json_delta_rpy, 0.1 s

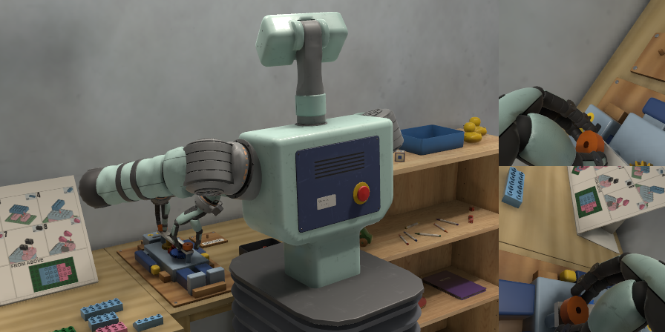R 393 112 98, 0 -1 -100, 66 75 -1, 32, tips 13 17 105, 20 61 105, 6 61 105. L 560 102 99, 0 1 -100, -96 28 1, 19, tips 14 -23 104, 21 -54 105, 5 -56 105. Base. Camera -1023 862 754, 80 -54 -27, -56 -83 -2

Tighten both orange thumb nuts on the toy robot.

{"right": {"rotation": {"roll": 0.1, "pitch": 0.1, "yaw": 9.5}}, "left": {"rotation": {"roll": -0.1, "pitch": 0.1, "yaw": -9.5}, "grip": 0.05}}
